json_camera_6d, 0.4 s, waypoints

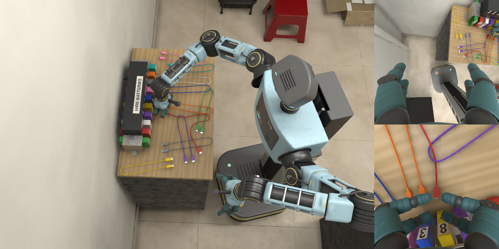R -114 -75 1769, 2 40 92, -36 86 -37, 14, tips 19 -15 109, 19 15 109, -19 16 109, -19 -16 109. L 132 251 1287, -32 25 92, -1 -97 25, 112, tips 19 66 131, 19 -66 131, -19 -66 131, -19 66 131. Base. Camera 2435, -1 -40 -92
{"right": {"position": [-0.114, -0.075, 1.769], "rotation": [0.935, 0.320, -0.155, -0.355, 0.859, -0.367], "gripper": 0.014, "thumb": [0.019, -0.015, 0.109], "index": [0.019, 0.015, 0.109], "middle": [-0.019, 0.016, 0.109], "ring": [-0.019, -0.016, 0.109]}, "left": {"position": [0.132, 0.251, 1.287], "rotation": [-0.947, -0.070, -0.313, -0.013, -0.967, 0.255], "gripper": 0.112, "thumb": [0.019, 0.066, 0.131], "index": [0.019, -0.066, 0.131], "middle": [-0.019, -0.066, 0.131], "ring": [-0.019, 0.066, 0.131]}, "base": [0.000, 0.000, 0.000]}

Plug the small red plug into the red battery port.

{"right": {"position": [-0.092, -0.048, 1.810], "rotation": [0.930, 0.334, -0.152, -0.367, 0.855, -0.368], "gripper": 0.014, "thumb": [0.019, -0.016, 0.110], "index": [0.019, 0.015, 0.109], "middle": [-0.019, 0.015, 0.110], "ring": [-0.019, -0.015, 0.109]}, "left": {"position": [0.132, 0.251, 1.287], "rotation": [-0.947, -0.070, -0.313, -0.013, -0.967, 0.255], "gripper": 0.112, "thumb": [0.019, 0.066, 0.131], "index": [0.019, -0.066, 0.131], "middle": [-0.019, -0.066, 0.131], "ring": [-0.019, 0.066, 0.131]}, "base": [0.000, 0.000, 0.000]}
